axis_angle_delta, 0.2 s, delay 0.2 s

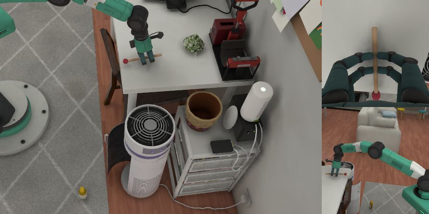R 490 -572 689, 17 -12 -98, -45 -89 3, 5, tips 18 -10 130, 18 11 131, -18 10 129, -18 -10 129. Camera -338 -1284 1982, 45 32 -83, 70 -70 11

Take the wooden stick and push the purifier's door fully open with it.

position: -0.1 0.1 4.3; rotation: -0.85 -0.53 -0.07 12.8; gripper: 0.0; thumb: 0.0 1.6 -1.2; index: 0.0 -2.7 -2.2; middle: 0.0 -2.5 -1.8; ring: 0.0 2.4 -1.8
